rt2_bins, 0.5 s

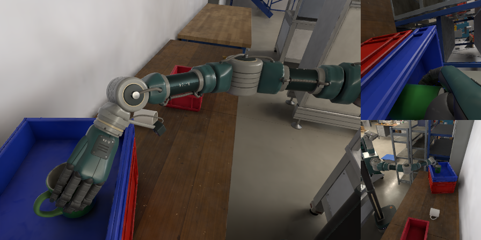R 787 -335 1151, 54 -27 -80, 41 91 -4, 70, tips 15 5 125, 21 88 126, 4 91 126, -13 90 122, -28 92 108. Camera 773 11 1558, -44 -67 -60, -86 51 6

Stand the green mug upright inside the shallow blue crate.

0 122 128 147 128 128 128 32 128 115 127 128 139 128 128 137 128 128 136 128 127 133 126
